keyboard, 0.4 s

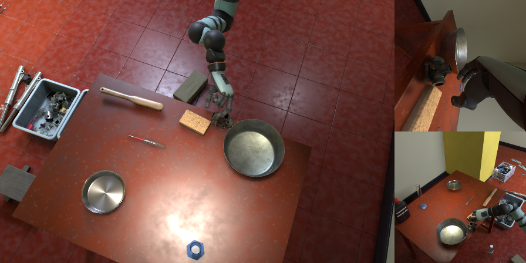R 69 980 499, -44 67 -60, 77 -6 -63, 43, tips 14 18 124, 23 76 125, 5 76 125, -11 40 66, -27 38 59. Base. Camera 1087, 1 92 39, 100 -1 0

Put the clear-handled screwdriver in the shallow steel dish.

> x1 B 58 -89 0.0
